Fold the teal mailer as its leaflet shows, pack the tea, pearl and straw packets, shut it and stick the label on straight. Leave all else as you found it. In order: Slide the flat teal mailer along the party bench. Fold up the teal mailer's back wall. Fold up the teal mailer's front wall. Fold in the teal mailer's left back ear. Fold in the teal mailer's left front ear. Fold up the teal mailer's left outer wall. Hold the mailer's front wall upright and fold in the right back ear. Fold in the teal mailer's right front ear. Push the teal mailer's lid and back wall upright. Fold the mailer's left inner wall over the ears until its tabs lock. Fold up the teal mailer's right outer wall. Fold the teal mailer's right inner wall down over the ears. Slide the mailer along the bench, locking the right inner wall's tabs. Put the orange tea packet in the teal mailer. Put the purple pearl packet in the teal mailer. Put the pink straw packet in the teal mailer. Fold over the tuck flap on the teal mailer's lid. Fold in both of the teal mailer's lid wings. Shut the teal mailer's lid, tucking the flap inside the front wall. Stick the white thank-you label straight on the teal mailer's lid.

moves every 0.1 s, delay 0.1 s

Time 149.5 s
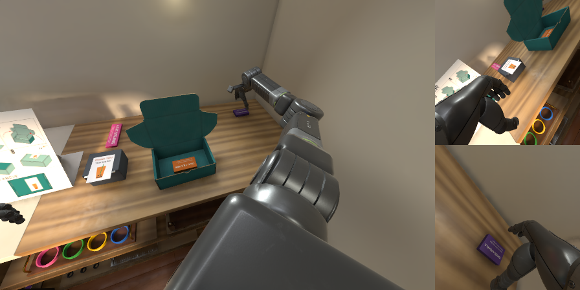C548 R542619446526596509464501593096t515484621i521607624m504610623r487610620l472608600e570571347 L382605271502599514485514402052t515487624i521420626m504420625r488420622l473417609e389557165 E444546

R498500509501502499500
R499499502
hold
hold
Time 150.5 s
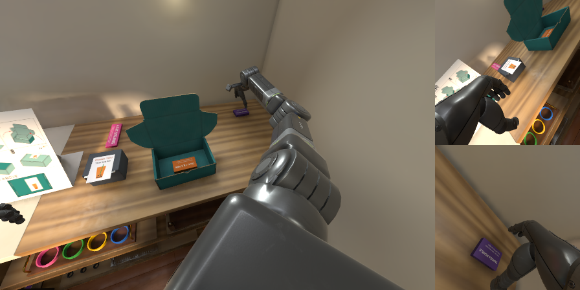C548 R542619450527596509467500594096t515484621i521608623m504610623r487610620l472608600e563574349 L382605271502599514485514402052t515487624i521420626m504420625r488420622l473417609e389557165 E444546

hold
Ri500502499
R500500499t500501501i500496501m500498501r500499501l500496503
R500515499t500507503i500491502m500493502r500493502l500492505
R499532499500501500500t500511504i500487501m500489502r500489502l501489506
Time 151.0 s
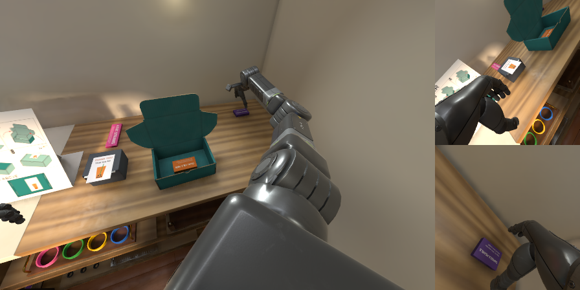C548 R542619450527596509467500594096t515484621i521605624m504610623r487610620l472607601e564574349 L382605271502599514485514402052t515487624i521420626m504420625r488420622l473417609e389557165 E444546

R499539499t500511502m500489501r500489501
R500533499t500508501i500495498m500489500r500489500l500497502
R500526499i500500499m500495500r500495500l500497501
R500522498t500505500m500495500r500496500l500497501
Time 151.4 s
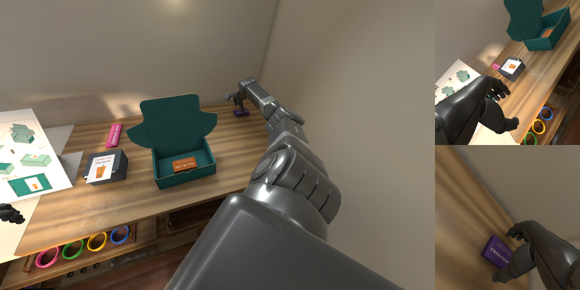C548 R542633450526596509467501595082t515496624i521592625m504596625r487597621l472597606e560579349 L382605271502599514485514402052t515487624i521420626m504420625r488420622l473417609e389557164 E444546

R500512499i500498500m500499500
Rt500502500i500499500m500498500
Rt500501500
R500499498t500501500i501501500
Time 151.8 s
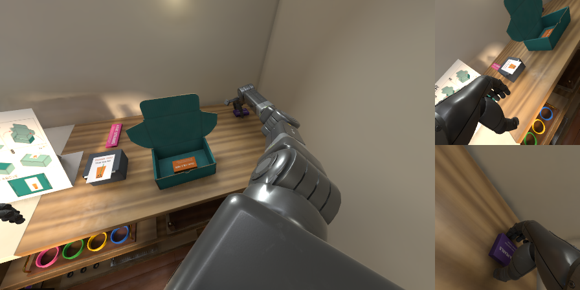C548 R542639450527596509467500595076t515501624i521591625m504592625r487593621l473590609e558582349 L382605271502599514485514402052t515487624i521420626m504420625r488420622l473417609e389557165 E444546

hold
hold
Rt500505500i500494500m500495500r500495500l499496500
Rl499496500
Rt500505500i500494500m500495500r500495500l499497500
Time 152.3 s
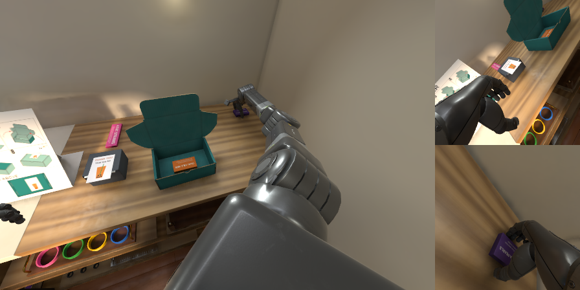C548 R542639450527596509467500595073t515503624i521592625m504591625r487592621l473589609e559582348 L382605271502599514485514402052t515487624i521420626m504420625r488420622l473417609e389557165 E444546

Rt500505500i500494500m500495500r500495500l499501499
Rt500505500i500494500m500495500r500495500l499503498
Rt500504500i500494500m500495500r500495500l499504498
Rt500504500i501494500m500495500r500495500l499508498
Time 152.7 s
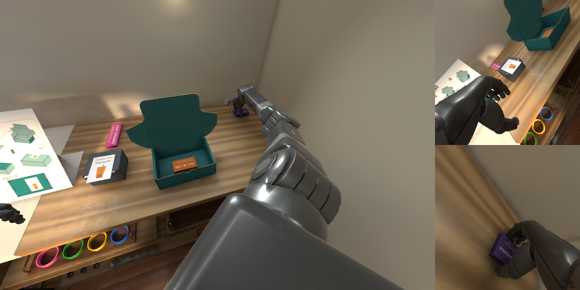C548 R542639450527596509467500595060t515509624i520585625m504584625r487585621l473582611e559582349 L382605271502599514485514402052t515487624i521420626m504420625r488420622l473417609e389557165 E444546

Rt500504500i501494500m500495500r500495500
Rt500504500i500494500m500495500r500495500
Rt500499500m500501500r500495500
Ri500495501m500501500r500495500
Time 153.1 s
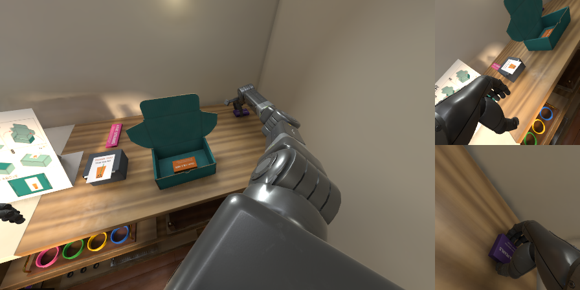C548 R542639450526596509467500595052t515512624i521580625m504579625r487579622l472590609e559582349 L382605271502599514485514402052t515487624i521420626m504420625r488420622l473417609e389557165 E444546

Rt500503500i500499501m500499500r501500500
Rt500511499i500496499m500496499r500499500
Rt500518498i500493499m500494499r500498500
Rt500518498i500491499
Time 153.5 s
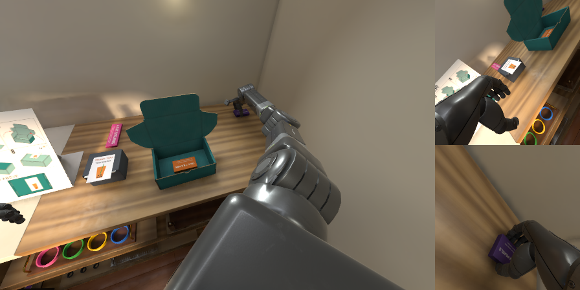C548 R542639450526596509467500595052t516512624i521579626m504579625r488577622l472590609e559582349 L382605271502599514485514402052t515487624i521420626m504420625r488420622l473417609e389557165 E444546

Rt500518498i500490499m500494499r500496499
hold
Rm500493499
hold
R500497499
R500480498500495500500
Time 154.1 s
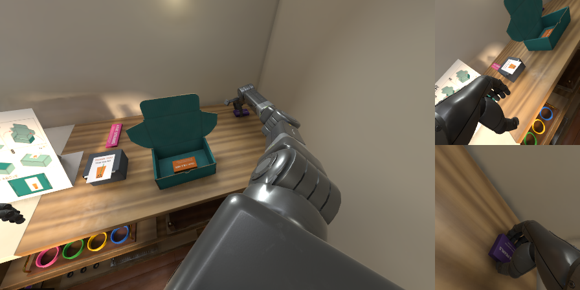C548 R542639450527596509467500595049t516514625i520579625m504578625r487576621l472590609e559582349 L382605271502599514485514402052t515487624i521420626m504420625r488420622l473417609e389557165 E444546

R498459496500489500500
R495445488501486500500
R490448478500486500500
R489463474500488500500e531476490
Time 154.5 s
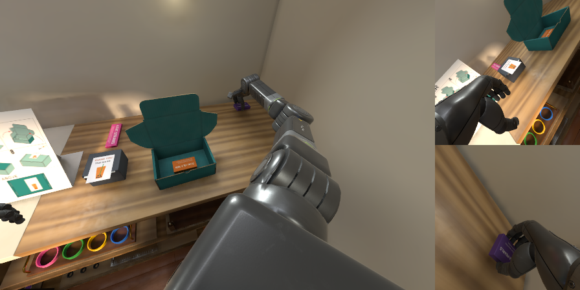C548 R540624447525596513454500589049t516514625i521579625m504578626r487574621l472590609e566576347 L382605271502599514485514402052t515487624i521420626m504420625r488420622l473417609e389557164 E444546

R491479474500490501500e522496489
R496491475499492501500e517512486
R498491476499493500500
R498492467500491500500
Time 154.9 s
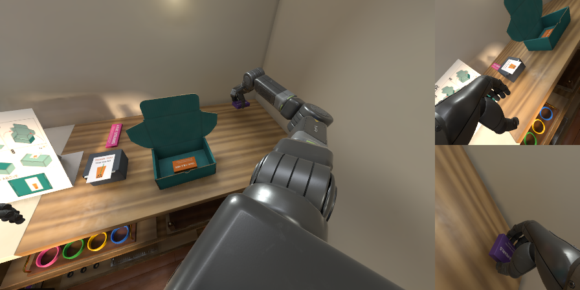C548 R537616437523596516443500582049t516514625i521579625m504578626r487574621l472590609e576572343 L382605271502599514485514402052t515487624i521420626m504420625r488420622l473417609e389557165 E444546

R499494455500488500500
R502496445500487500500
R502495443500486500500
R501495441500485500500
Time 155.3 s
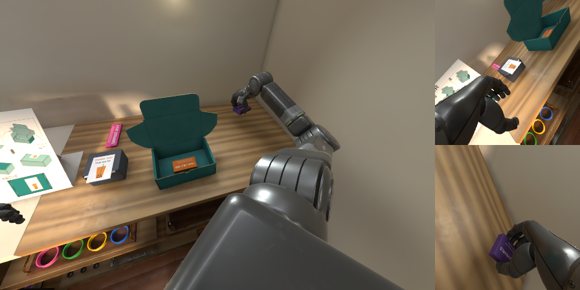C548 R537614419520596520430500571049t516514625i521579625m504578626r487574621l472590609e583585332 L382605271502599514485514402052t515487624i521420626m504420625r488420622l473417609e389557165 E444546

R500496442499485500500
R499497442499485500500
R499497443499485500500e514513464
R499497443499485500500
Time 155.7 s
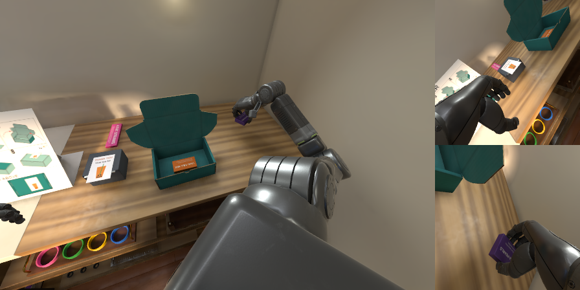C548 R537613397515596524417499556049t516514625i521579625m504578626r487574621l472590609e590595317 L382605271502599514485514402052t515487624i521420626m504420625r488420622l473417609e389557165 E444546

R499497443499485500500t499517497i500490499r501499501
R498498442499485500500
R498497443499485500500
R486498452499485500500
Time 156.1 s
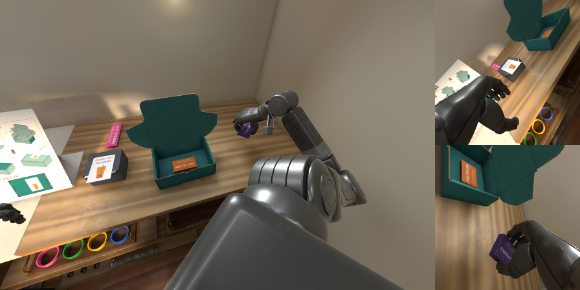C548 R537612374511596527407500537049t515514624i521578625m504579626r488574622l472590609e594599301 L382605271502599514485514402052t515487624i521420626m504420625r488420622l473417609e389557165 E444546

R469499465499485500500
R454500476499485501500
R448500482499485501500
R445500483499485500500
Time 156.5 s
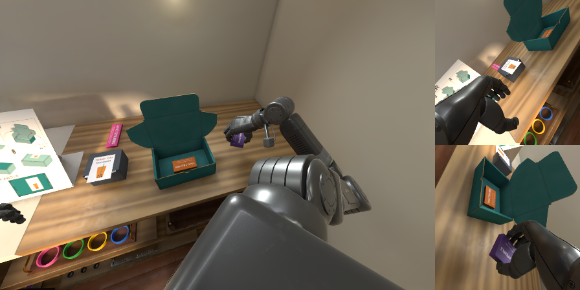C548 R525612361505596528402500517049t515514624i521578625m504579626r488574622l472590609e595601297 L382605271502599514485514402052t515487624i521420626m504420625r488420622l473417609e389557165 E444546

R445500483499485500500
R446500482499486500500
R446500482500486501500m501493498r500498500
R445500483500485501500
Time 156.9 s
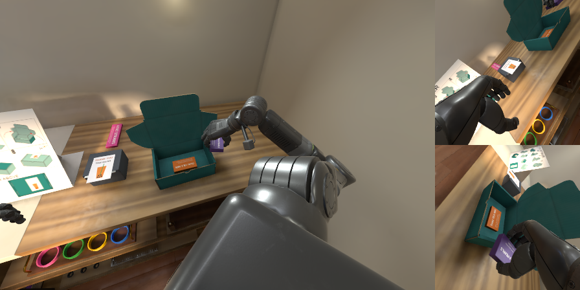C548 R503612353500596528400501497049t515514624i521578625m504579626r488574622l472590609e591597312 L382605271502599514485514402052t515487624i521420626m504420625r488420622l473417609e389557165 E444546

R446500483500485501500
R448500484500486501500
R452499485500487501500
R460505487500489501500t501518498m500493498e477462538
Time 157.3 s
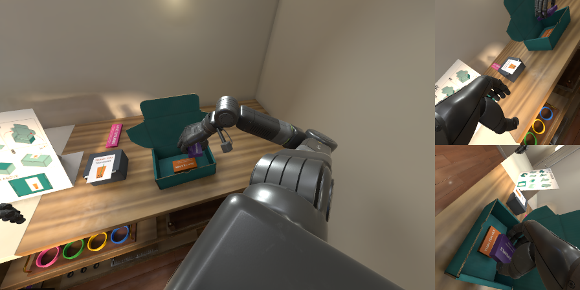C548 R482613347494596527403501477049t515514624i521578625m505578626r488574622l472590609e583588331 L382605271502599514485514402052t515487624i521420626m504420625r488420622l473417609e389557165 E444546

R475520493500493501500
R489534497
R497539499
R499537499
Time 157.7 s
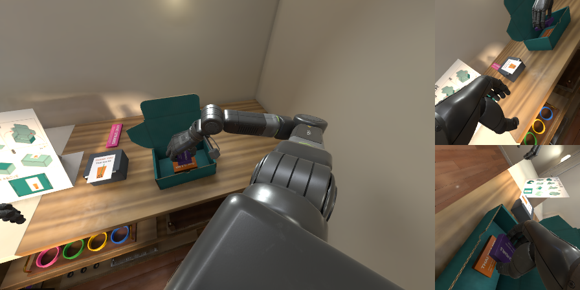C548 R473622344492596527405501469049t515514625i521578625m504578626r488573622l472590609e576579341 L382605271502599514485514402052t515487624i521420626m504420625r488420622l473417609e389557165 E444546

R500530499
R500522499
R500511499
hold
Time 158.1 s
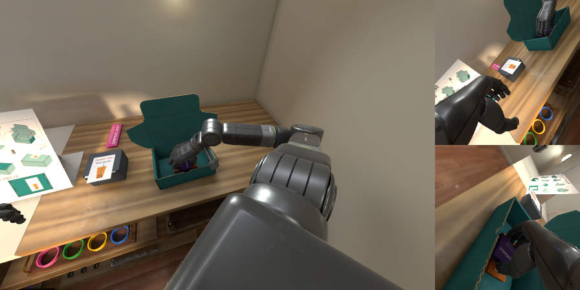C548 R473633344491596527405500469049t516514625i521578625m504578625r488573621l472590609e576586337 L382605271502599514485514402052t515487624i521420626m504420625r488420622l473417609e389557165 E444546

hold
hold
R500499500500500500500
hold
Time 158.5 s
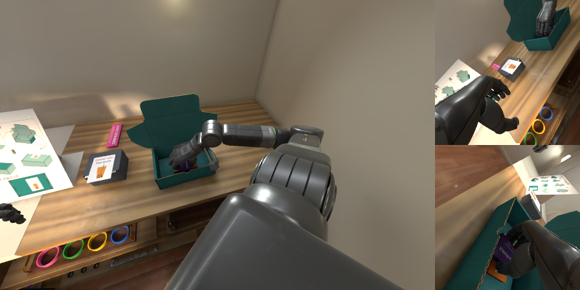C548 R473634344490596527405499469049t516514625i521578626m504578625r488573621l472590609e576586337 L382605271502599514485514402052t515487624i521420626m504420625r488420622l473417609e389557165 E444546

hold
hold
R500499500500500500500
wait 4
Rt500510499i500495499m500496499
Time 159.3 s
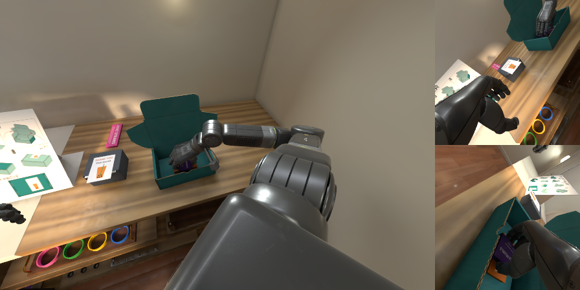C548 R473633344490596528405499469049t516513625i521578625m504578625r488573622l472590609e577586337 L382605271502599514485514402052t515487624i521420626m504420625r488420622l473417609e389557165 E444546

Rt500501500i500499500m500499500r500499500
Rt500499500i500501500m500501500r500501500l500501500
Rt500499500i500502500m500502500r500502500l500502499
Rt500499500i500502500m500502500r500503500l500503499
Rt500498500i500503500m500503500r500504500l500504499
R500499499t499493500i500507500m500508500r500512500l500507497
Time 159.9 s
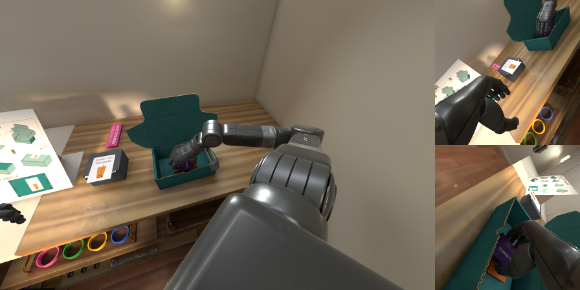C548 R473634344490596528405499469054t516511625i521581625m504580626r488574622l472590609e577586337 L382605271502599514485514402052t515487624i521420626m504420625r488420622l473417609e389557165 E444546

Rt499493500i500508500m500509500r500515500l500507497
Rl500505498
hold
R500490499499501499500l500499500
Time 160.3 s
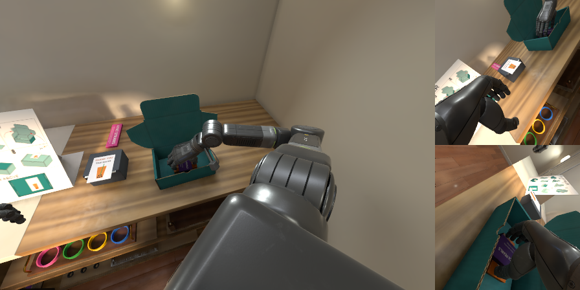C548 R473633344490596528405499469069t515505625i521589626m504589626r488589622l473597606e577586337 L382605271502599514485514402052t515487624i521420626m504420625r488420622l473417609e389557165 E444546

R501470498499503499500l500497501
R503454496500504499500l500497501
R508451494501504499500l500497502e504481506
R517460496500504500500e510503491
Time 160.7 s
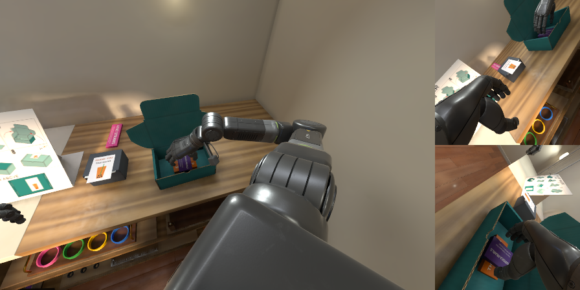C548 R473623343492596527404500472070t515504625i521589626m504590626r488590622l473595607e577581339 L382605271502599514485514402052t515487624i521420626m504420625r488420622l473417609e389557165 E444546

R532475501500504500500l500498501e519530469
R545488506500505500500e526540453
R553493509501505500500e527534447
R555494509501505499500
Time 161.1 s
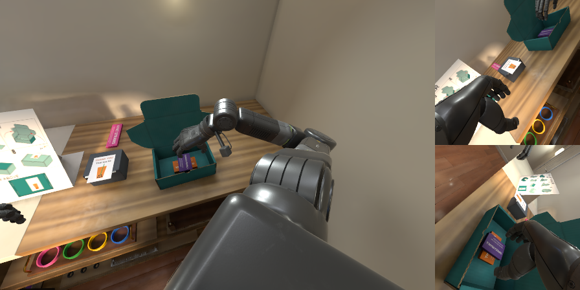C548 R485612344493596528403499477070t515504625i521589626m504590626r488590622l472592608e584589329 L382605271502599514485514402052t515487624i521420626m504420625r488420622l473417609e389557165 E444546

R556493509501505499500
R554493510501505499500
R555493510501505499500
R555494510500505499500
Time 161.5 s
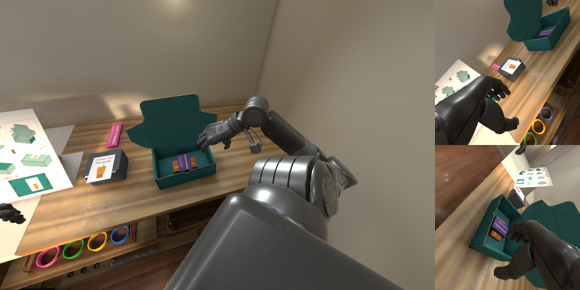C548 R507609348495595530401500484070t515504625i521589626m504590626r488590622l473592608e592598309 L382605271502599514485514402052t515487624i521420626m504420625r488420622l473417609e389557165 E444546

R555493510500505500500
R554493510500504500500
R554493510501504499500
R548494509501504499500
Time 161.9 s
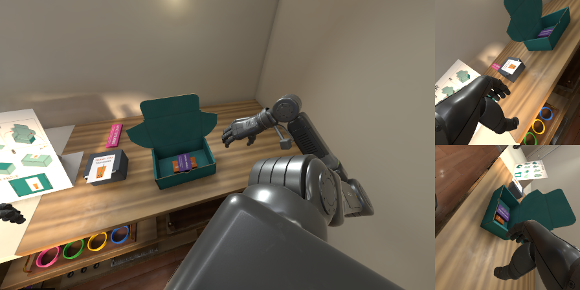C548 R529606351496595531400499491070t515504625i521589626m504590626r488590622l473592608e596601294 L382605271502599514485514402052t515487624i521420626m504420625r488420622l473417609e389557165 E444546

R529497506
R509499502
hold
hold
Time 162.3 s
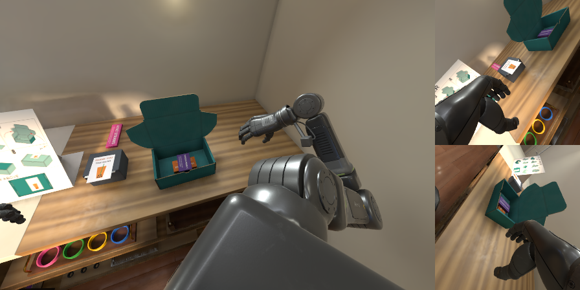C548 R542605354498595531400500494070t515504625i521589626m504590626r488590622l473592608e597600288 L382605271502599514485514402052t515487624i521420626m504420625r488420622l473417609e388557165 E444546

hold
hold
R499500501
R498501502
hold
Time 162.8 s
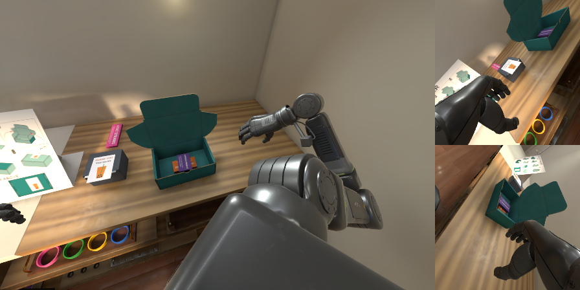C548 R542605354498595531400500494070t515504625i521589626m504590626r488590622l473592608e597600288 L382605271502599514485514402052t515487624i521420626m504420625r488420622l473417609e389557165 E444546

hold
hold
B501501500
B503504501
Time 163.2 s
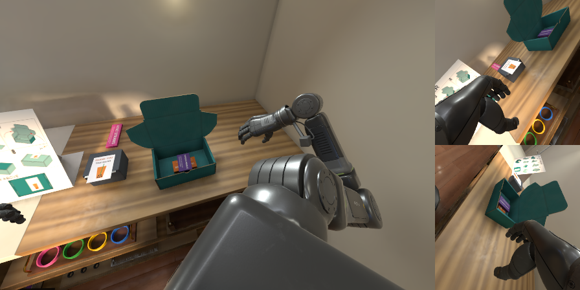C548 R542605354498595531400500494070t515504625i521589626m504590626r488590622l473592608e597600289 L382605271502599514485514402052t515487624i521420626m504420625r488420622l473417609e389557165 E444546

B508509502
B514515503
B520522503
B525528504
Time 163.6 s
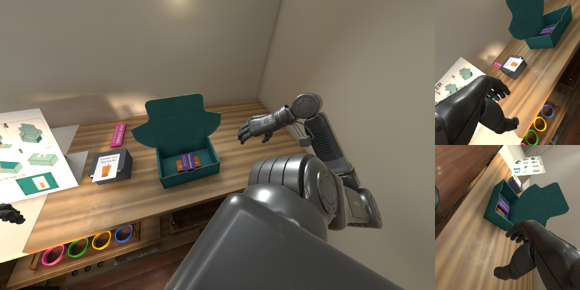C548 R541605354498595531400500494070t515504625i521589626m504590626r488590622l473592608e597600289 L381604271501599514485514402052t515487624i521420626m504420625r488420622l473417609e389557166 E444546

B530533505
B534537506
B538541507
B541545508
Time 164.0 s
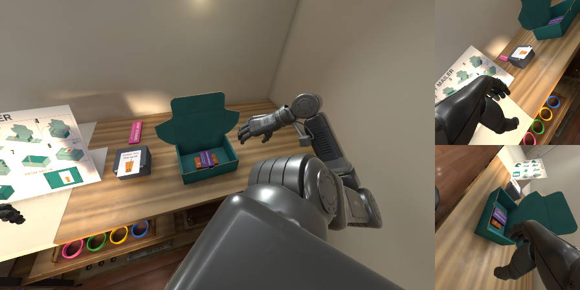C548 R541605354498595532400500494070t515504625i521589626m504590626r488590622l473592608e600600289 L381605271501599514485514402052t515487624i521420626m504420625r488420622l473417609e391557166 E444546

B543548508
B547552508
B548553508
B549555509
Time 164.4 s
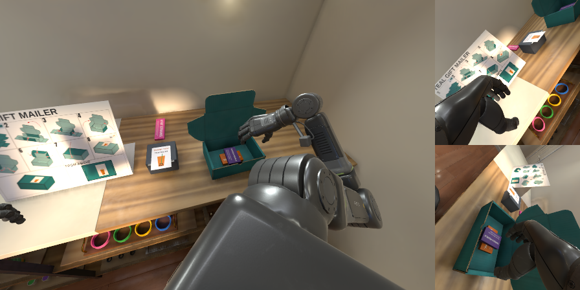C548 R541605354498595531400500494070t515504625i521589626m504590626r488590622l473592608e601600289 L382605271501599514485514402052t515487624i521420626m504420625r488420622l473417609e392557166 E444546

R499499500 B549556509
B549555509
B550555509
B548553509
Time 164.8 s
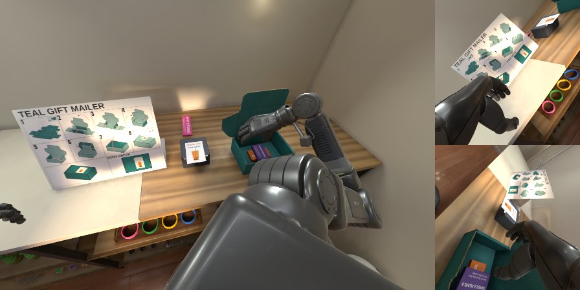C548 R542605354498595531400500494070t515504625i521589626m504590626r488590622l473592608e601600289 L382605271501599514485514402052t515487624i521420626m504420625r488420622l473417609e392557167 E444546

B546550509
B544548508
B540544507
B536541506
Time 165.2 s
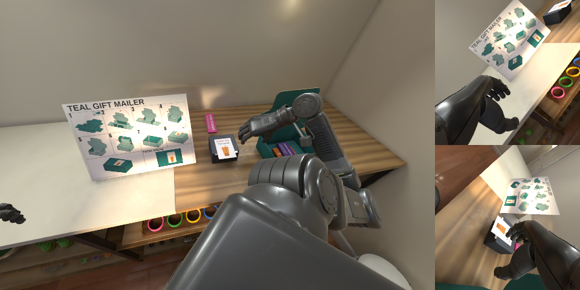C548 R542605354498595531400500494070t515504625i521589626m504590626r488590622l473592608e601600289 L382605271502599514485514402052t515487624i521420626m504420625r488420622l473417609e392557166 E444546

B532536506
B529532506
B524526505
B519520503
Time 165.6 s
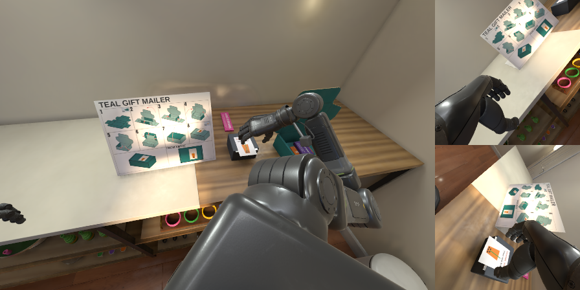C548 R542605354498595532400500494070t515504625i521589626m504590626r488590622l473592608e600600289 L382605271502599514485514402052t515487624i521420626m504420625r488420622l473417609e391557166 E444546

B513514502
B507509501
hold
hold
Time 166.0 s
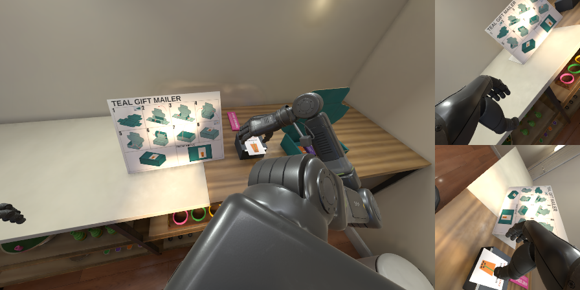C548 R542605354499595531400500494070t515504625i521589626m504590626r488590622l473592608e598600289 L382605271502599514485514402052t515487624i521420626m504420625r488420622l473417609e390557165 E444546

hold
hold
hold
hold
